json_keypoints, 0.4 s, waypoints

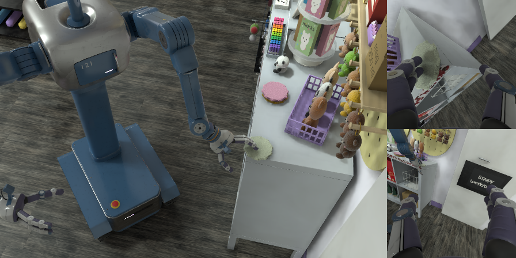R 600 -327 1124, 50 85 -14, 83 -44 34, 126, tips 0 -75 146, 12 74 147, -12 74 147. L 643 339 940, 50 53 -69, 2 -80 -60, 110, tips 0 64 146, 12 -63 146, -12 -64 146. Camera 1256 -254 2216, -51 32 -80, 51 86 1
{"right": {"points": [540.0, -428.9, 1141.0, 539.5, -294.8, 1099.1, 661.3, -358.5, 1148.5], "thumb": [0.0, -74.9, 145.6], "index": [11.5, 73.7, 146.7], "middle": [-11.5, 73.7, 146.7]}, "left": {"points": [583.0, 276.4, 1022.7, 644.5, 287.1, 901.3, 641.4, 391.8, 978.9], "thumb": [0.0, 64.1, 145.9], "index": [11.5, -63.0, 146.4], "middle": [-11.5, -63.7, 146.4]}}

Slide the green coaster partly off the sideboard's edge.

{"right": {"points": [540.1, -429.3, 1139.9, 539.5, -295.1, 1098.3, 661.2, -358.7, 1148.2]}, "left": {"points": [574.8, 268.2, 1025.7, 635.7, 284.8, 906.8, 633.1, 381.1, 981.3], "thumb": [0.0, 58.9, 146.9], "index": [11.5, -58.0, 147.5], "middle": [-11.5, -58.5, 147.7]}}
